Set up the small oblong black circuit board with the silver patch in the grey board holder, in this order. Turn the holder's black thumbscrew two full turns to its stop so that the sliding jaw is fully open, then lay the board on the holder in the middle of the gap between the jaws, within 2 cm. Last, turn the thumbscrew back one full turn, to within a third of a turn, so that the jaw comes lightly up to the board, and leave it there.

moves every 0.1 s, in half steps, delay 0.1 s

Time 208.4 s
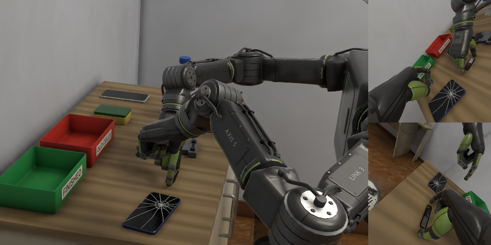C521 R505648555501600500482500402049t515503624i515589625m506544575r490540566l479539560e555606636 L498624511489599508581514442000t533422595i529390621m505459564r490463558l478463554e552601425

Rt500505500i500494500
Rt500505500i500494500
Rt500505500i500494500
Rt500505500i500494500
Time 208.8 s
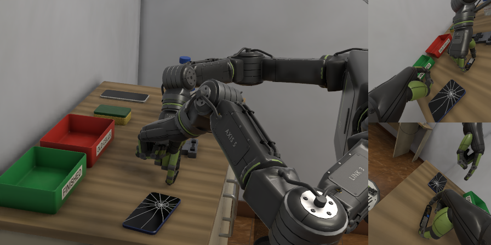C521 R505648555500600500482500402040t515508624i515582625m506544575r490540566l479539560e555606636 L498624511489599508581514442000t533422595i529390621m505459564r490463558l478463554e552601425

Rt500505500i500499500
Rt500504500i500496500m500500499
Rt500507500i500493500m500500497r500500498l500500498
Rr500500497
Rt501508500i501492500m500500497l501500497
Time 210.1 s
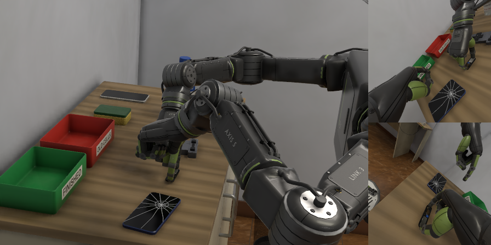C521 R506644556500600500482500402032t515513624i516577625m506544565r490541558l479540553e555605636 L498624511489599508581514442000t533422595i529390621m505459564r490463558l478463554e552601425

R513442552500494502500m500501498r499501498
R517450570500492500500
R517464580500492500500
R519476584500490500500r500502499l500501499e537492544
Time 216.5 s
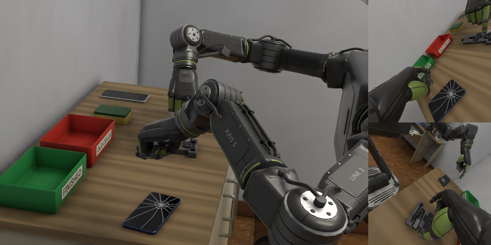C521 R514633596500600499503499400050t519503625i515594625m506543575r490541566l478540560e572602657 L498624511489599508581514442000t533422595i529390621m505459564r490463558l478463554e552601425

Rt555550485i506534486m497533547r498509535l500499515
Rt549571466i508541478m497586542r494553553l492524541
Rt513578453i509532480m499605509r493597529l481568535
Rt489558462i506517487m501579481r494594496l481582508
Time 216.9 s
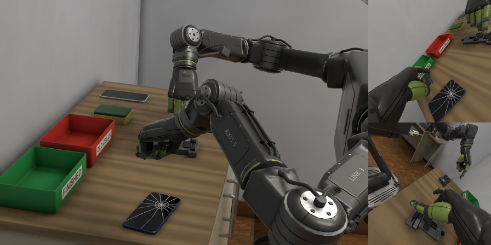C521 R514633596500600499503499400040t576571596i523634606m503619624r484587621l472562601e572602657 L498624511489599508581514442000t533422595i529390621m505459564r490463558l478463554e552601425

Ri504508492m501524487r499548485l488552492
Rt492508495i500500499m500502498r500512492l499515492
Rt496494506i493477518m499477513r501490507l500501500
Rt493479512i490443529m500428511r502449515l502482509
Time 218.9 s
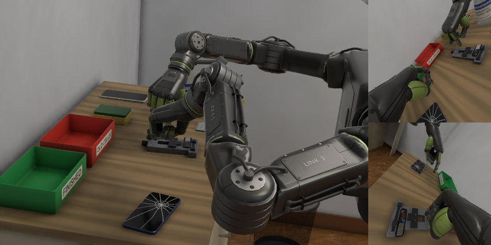C521 R498635595490599490445486418000t521544580i517547624m506543574r490540566l477539559e576603659 L504627550492600506581510443000t533422595i529390621m505459564r490463558l478463554e530604455

R468508496492544506500 L522526618498500498500
R468512496492544506500 L522536618498500498500
R468510496492540506500 L521546600498498498500
R472510496494536506500 L517556580
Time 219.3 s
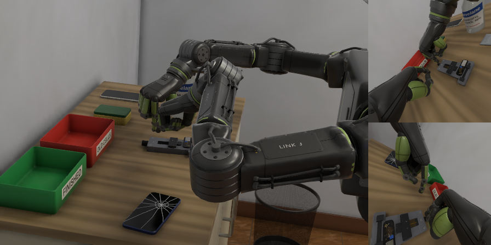C521 R491637595483598488425480437000t521544580i517547624m506543574r490540566l478539559e577604660 L508634572494600503582506443000t533422595i529390621m505459564r490463558l478463554e524607481

R480506496494528504500 L511552550e501522542
R488504496496518502500e496502498 L506540522
R494500496498510502500 L502522504
hold
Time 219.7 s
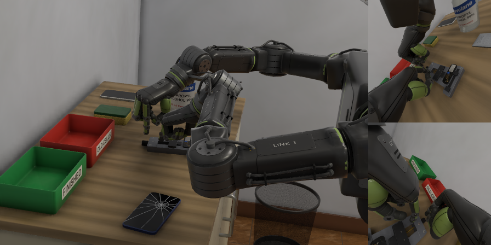C521 R487638595479597488416476451000t521544580i517547624m506543574r490540566l478539559e576605659 L509644579494600504582507443000t533422595i529390621m505459564r490463558l478463554e524611487

hold
L502498498
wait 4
R502498498 L500498496
R502498496 L500498494
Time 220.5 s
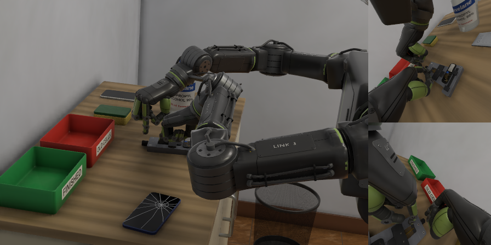C521 R487638595479597488416476451000t521544580i517547624m506543574r490540566l478539559e576605659 L509644579494600504582507443000t533422595i529390621m505459564r490463558l478463554e524611487

hold
hold
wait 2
L500504496
L500510496
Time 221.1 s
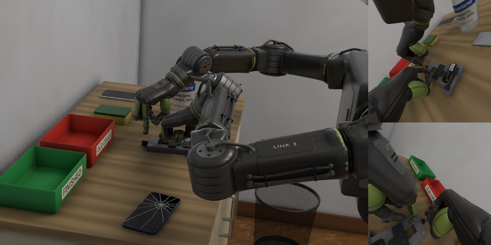C521 R487638594479597488416476451000t521544580i517547624m506543574r490540566l478539559e576605659 L509644578494600504582507443000t533422595i529390621m505459564r490463558l478463554e524612486

L500512494
L502510494
L502512494
L500516494
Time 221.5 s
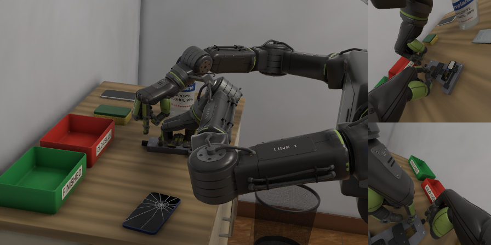C521 R487638594479597488417476451000t521544580i517547624m506543574r490540566l478539559e576605659 L509646578493600505582508443000t533422595i529388621m505459564r490463558l478463554e525613485

L500520494i499503501
L500522494
L498524494496500496500i498505502
L498526494i498505502
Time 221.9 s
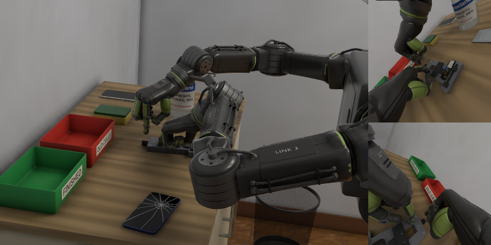C521 R488638594479597488417476451000t521544580i517547624m506543574r490540566l478539559e576605659 L509647577492599507581511443000t533422595i530386620m505459564r490463558l478463554e525615483

L498528494
L498528494
hold
Li498510504
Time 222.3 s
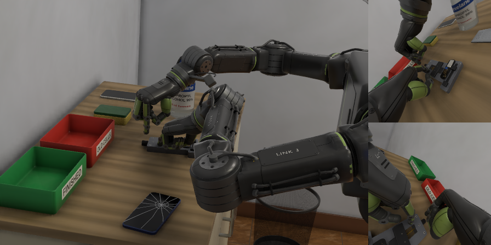C521 R488638594479597488417476451000t521544580i517547624m506543574r490540566l478539559e576605659 L509648577490599509581513443000t533422595i530386619m505459564r490463558l478463554e525615483

Li497510505
Li497511505
R496506500 L498526494i497509504
R490526498 L498530492i497511504
R486544494 L498532492i497512504
R490544494 L496532492i497513505
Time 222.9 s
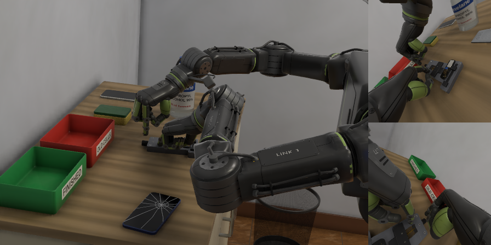C521 R486643594479597488417476451000t521544580i517547624m506543574r490540566l478539559e575607658 L509648577490599509581514443000t533422595i530385619m505459564r490463558l478463554e526616482

R496538500500502500500 L496534492i497514505
R498522508
R498508516 L498534492i496515505
R498496514 Li496516506
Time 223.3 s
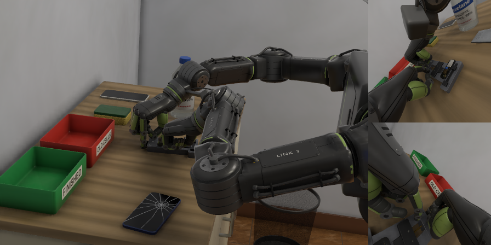C521 R486648594479597488416476451000t521544580i517547624m506543574r490540566l478539559e576610658 L509648577489599510581514443000t533422595i530385619m505459564r490463558l478463554e526616482

R498490512 L498536492
R496486514
R496484516 Li495518506
R496490520 L496536492i495519507
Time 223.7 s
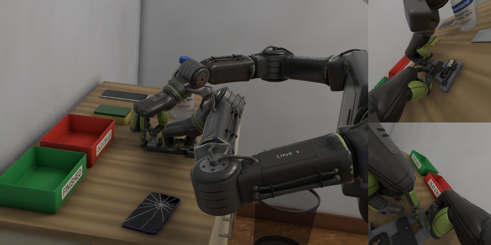C521 R486647596479597488416475451000t521544580i517549625m506543574r490540566l478539559e577609659 L509648577489599510581515443000t533422595i530383619m505459564r490463558l478463554e526616482

R496494520 Li495520507
R496490512 Li495521507
R498488500i500499500 Li494522507
R498494480 L498536490i494523507
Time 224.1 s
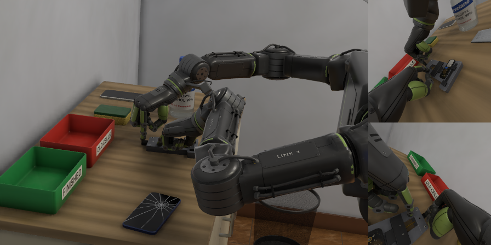C521 R486643598479597488416476451000t521544580i517547624m506543574r490540566l478539559e577607659 L509648577489599510580515443000t533422595i530384619m505459564r490463558l478463554e526616482

R496508466i500501500 Li495524507
R498524474 Li495525507
R498532492 L498538490
R498522506e504502502 Li494526507
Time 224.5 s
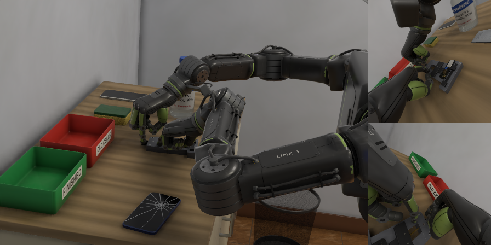C521 R486647594479597488416476451000t521544580i517548624m506543574r490540566l478539559e575610658 L509648578489599511580516443000t533422595i530385619m505459564r490463558l478463554e526617482

R498508514 Li494527507
R498496514i499503501
R498490510 Li494528507
R496486510i499502501
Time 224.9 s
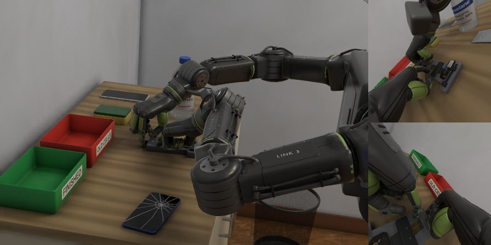C521 R486648596479597488416476451000t521544580i517550625m506543574r490540566l478539559e576609658 L509648578488599511580516443000t533422595i529385619m505459564r490463558l478463554e526617482

R496488512 Li494529507
R496492516 L498538488i494530507
R496494518i501495499 Li494531507
R498488510i501493498
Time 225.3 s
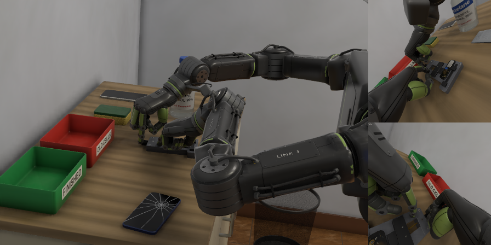C521 R486645598478597488416475451000t521544580i516554626m506543574r490540566l478539559e577608659 L508648578488599511580516442000t533422595i530386619m505459564r490463558l478463554e526616482

R500484498 L500538488i494532507
R498494478i501493498
R496506464i500498499 Li494532507
R498524472i500501500
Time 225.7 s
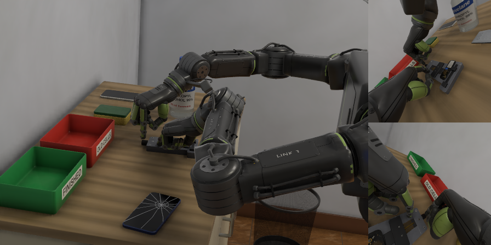C521 R486644596479597488416476451000t521544580i517546624m506543574r490540566l478539559e576607658 L508648578488599511580516443000t533422595i529387620m505459564r490463558l478463554e526616482

R498530490
R498522508i500501501
R500508516i500499500
R500496514i500500501
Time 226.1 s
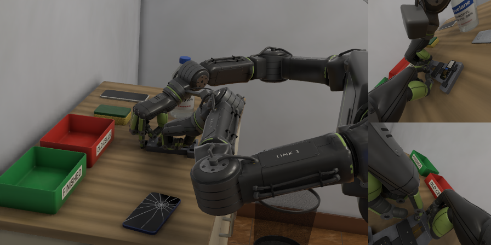C521 R486648595479597488416475451000t521544580i517548624m506543574r490540566l478539559e576609658 L508648578488599511580516443000t533422595i529387620m505459564r490463558l478463554e526616482

R498490508i500499500
R496486510
R496486514 Li493532507
R496490518i500497499
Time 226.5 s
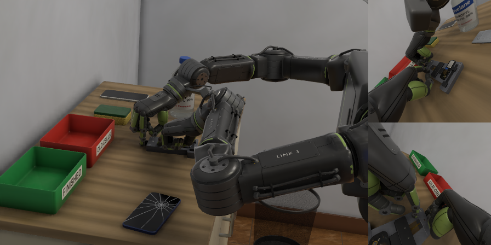C521 R486646596479597487416475451000t521544580i517550625m506543574r490540566l478539559e577608659 L508648578488599511580516443000t533422595i530387620m505459564r490463558l478463554e526616482

R496494518i500496499
R498490512 Li493533507
R498482504i500496499
R498468500
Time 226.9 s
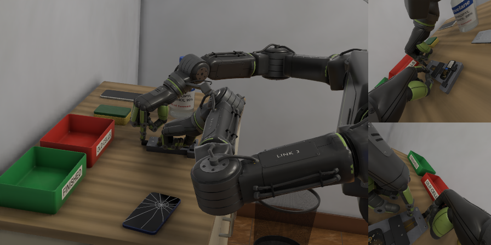C521 R486644599479597488416476451000t521544580i517546624m506543574r490540566l478539559e577607659 L508648578488599511580516442000t533422595i529387620m505459564r490463558l478463554e526616482

R500464498i500501500e496476502 Li494533506
R500476498i500502501e498482502
hold
hold
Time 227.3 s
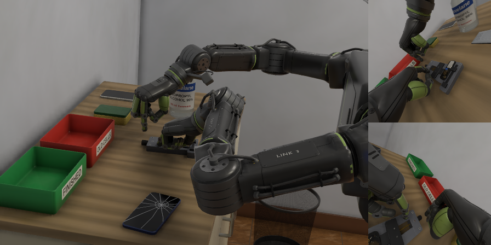C521 R486638599479597488416475451000t521544580i517547624m506543574r490540566l478539559e577604660 L508648578488599511580516442000t533422595i529387620m505459564r490463558l478463554e526616482

hold
Li495534506
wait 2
R496502500
hold
R496502498
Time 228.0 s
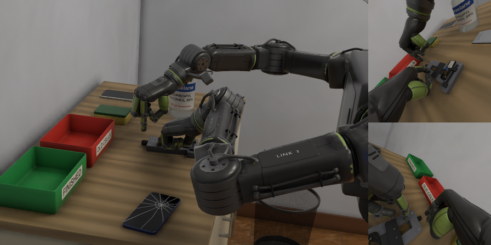C521 R486638599479597488416476451000t521544580i518548625m506543574r490540566l478539559e577604660 L508648578488599511580516443000t533422595i530388620m505459564r490463558l478463554e526616482

hold
Li493534506
R498504496
R498522480500502498500
R498540466500504498500
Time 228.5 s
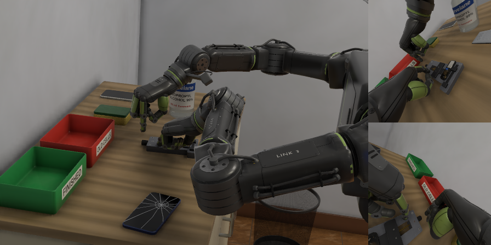C521 R486640597479597488416476452000t521544580i518548625m506543574r490540566l478539559e576605659 L508648578488599511580516443000t533422595i529388620m505459564r490463558l478463554e526616482

R496546472
R498538490
R500522508
R500508516
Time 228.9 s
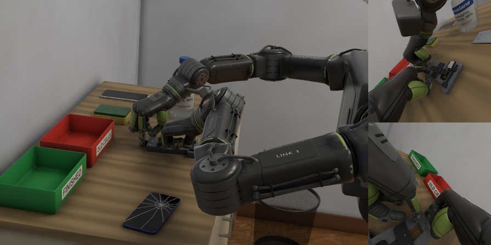C521 R486648594479597488415476453000t521544580i518548625m506543574r490540566l478539559e576609658 L508648578488599511580516443000t533422595i529388620m505459564r490463558l478463554e526616482

R498494512
R498488508
R496486512
R496486516
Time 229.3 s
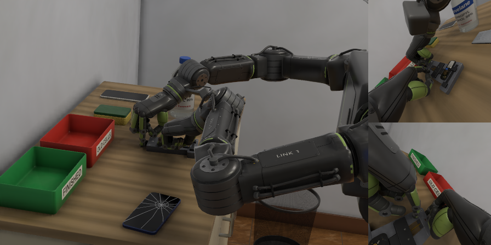C521 R486647596480597488415476453000t521544580i517550625m506543574r490540566l478539559e576608658 L508648578488599511580516443000t533422595i529388620m505459564r490463558l478463554e526616482

R496490518502502500500i500497499
R496494518
R498490512i500495498
R500482504i500494498
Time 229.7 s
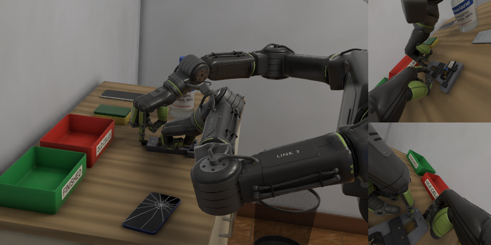C521 R486644599479597489415476453000t521544580i517548625m506543574r490540566l478539559e577607659 L508648578488599511580516443000t533422595i529388620m505459564r490463558l478463554e526616482

R500468500i500497499
R500462500i500501500
R500476498
hold
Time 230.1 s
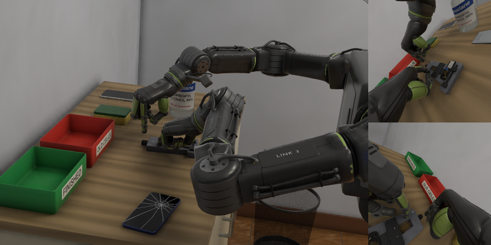C521 R486638599479597489415476453000t521544580i518546624m506543574r490540566l478539559e577605660 L508648578488599511580516443000t533422595i529388620m505459564r490463558l478463554e526616482

Li495534506
Ri500502501
hold
hold
R494524480i499502501
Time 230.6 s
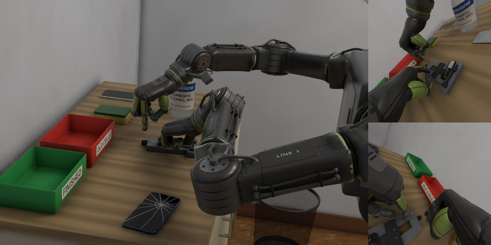C521 R486638599479597489415476453000t521544580i518547624m506543574r490540566l478539559e577605660 L508648578488599511580516443000t533422595i530388620m505459564r490463558l478463554e526616482

R492546462e484516486
R494550468498500500500
R498538490i500501500
R500524506 L502540488
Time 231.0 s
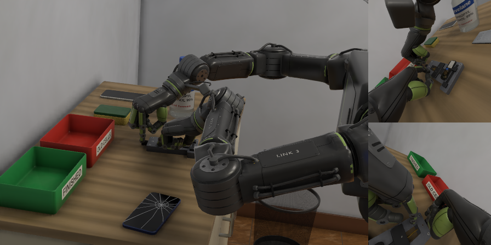C521 R485646594479597488415476453000t521544580i517547624m506543574r490540566l478539559e575608657 L508648578488599511580516443000t533422595i530388620m505459564r490463558l478463554e526616482

R500510514 Li493534506
R500496512i500502501
R498488510
R496484512i499502501
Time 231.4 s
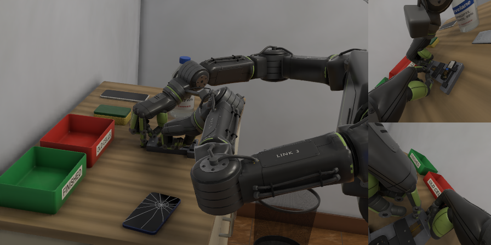C521 R486648595479597488415476453000t521544580i518547624m506543574r490540566l478539559e576608658 L508648578488599511580516443000t533422595i529388620m505459564r490463558l478463554e526616482

R496486514
R498492518
R498494518502500500500
R498490512i500497499
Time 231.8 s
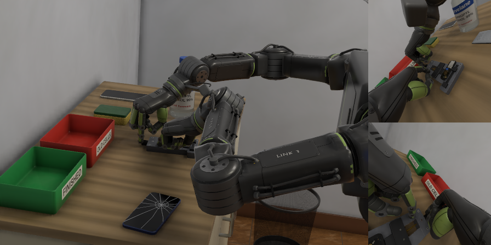C521 R485645598479597488415475453000t521544580i516553626m506543574r490540566l478539559e577607659 L508648578488599511580516443000t533422595i529388621m505459564r490463558l478463554e526616482

R500480502
R500468498i500497499
R500462498i500497499 L502540486
R500476500i500498499
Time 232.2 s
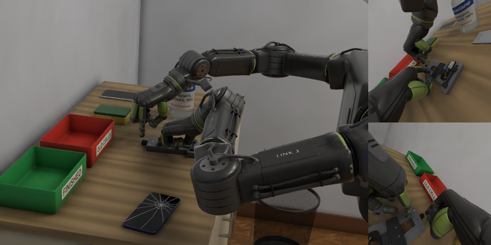C521 R486640599479597488415475453000t521544580i517549625m506543574r490540566l478539559e577605660 L508648578488599511580516443000t533422595i529388621m505459564r490463558l478463554e526616482

Ri500499500
R498498498
hold
hold
hold
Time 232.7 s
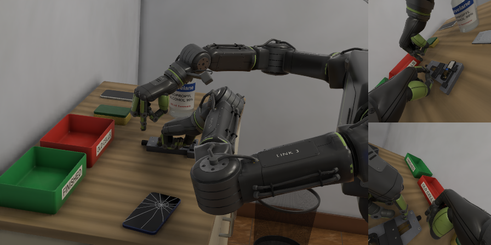C521 R486638599479597488415476453000t521544580i517548625m506543574r490540566l478539559e577604660 L508648578488599511580516443000t533422595i529388621m505459564r490463558l478463554e526616482

R498492498 L498520494
R500482500 L494500502
R508468502 L492478510
R516458504 L494464514
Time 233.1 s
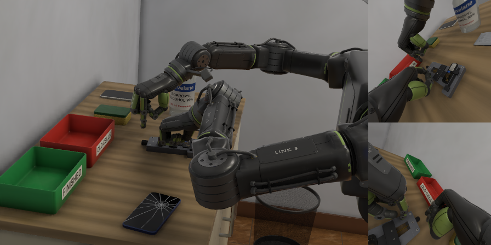C521 R487633600479597488415476453000t521544580i517548625m506543574r490540566l478539559e577603660 L507644580492600506582510443000t533422595i524415626m505459564r490463558l478463554e525613485

R522452506 L498456508i499511500
R530456508e522476516 L504452494i503483498
R532458510 L516446470i504475496e492464482
R534462510 L525438452i504476496e494466468
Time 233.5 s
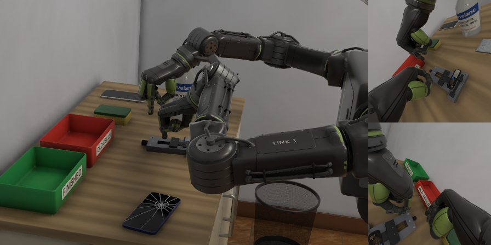C521 R493624602479597488415475453000t521544580i517548625m506543574r490540566l478539559e582598663 L509633577494600504582507443000t533422595i526399624m505459564r490463558l478463554e523607486

R536464510 L531438438i503487496e499472460
R536466512 L535450434i502494498e501478454
R532470512 L533460436e501480450
R528476508 L529468444
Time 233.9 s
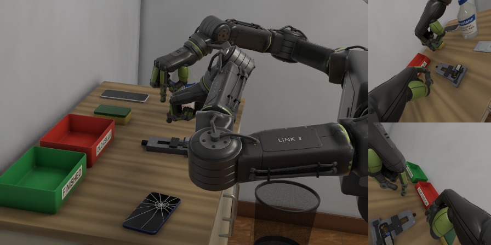C521 R500618605479597488415476453000t521544580i517548625m506543574r490540566l478539559e588596667 L516623563494600504582508443000t533422595i528390621m505459564r490463558l478463554e523602476

R522484506 L521476458
R512488504 L512486474
R506496502 L506494488
L502498496
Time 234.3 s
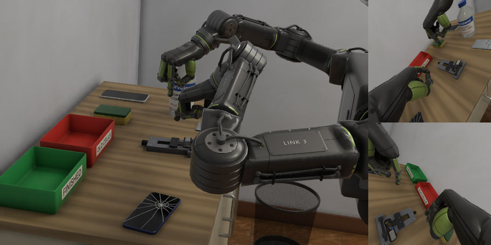C521 R502616606479597488415475453000t521544580i517548625m506543574r490540566l478539559e590595668 L518620559494600504582507443000t533422595i529390621m505459564r490463558l478463554e524600472

hold
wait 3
R504496496
hold
hold
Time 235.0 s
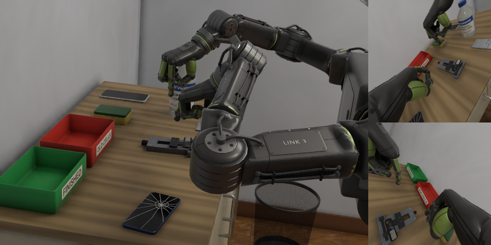C521 R502616606479597488415476453000t521544580i517548625m506543574r490540566l478539559e590595668 L518620559494600504582507443000t533422595i529390621m505459564r490463558l478463554e524600472

hold
hold
hold
hold
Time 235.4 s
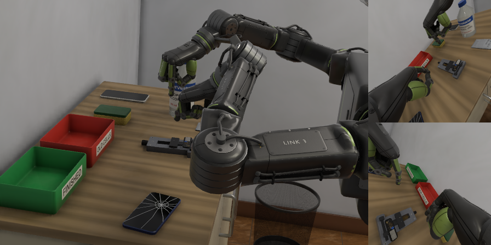C521 R502616606479597488415476453000t521544580i517548625m506543574r490540566l478539559e590595668 L518620559494600504582507443000t533422595i529390621m505459564r490463558l478463554e524600472

hold
hold
hold
hold
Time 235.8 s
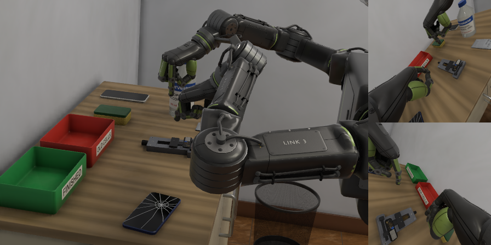C521 R502616606479597488415476453000t521544580i517548625m506543574r490540566l478539559e590595668 L518620559494600504582507443000t533422595i529390621m505459564r490463558l478463554e524600472

done
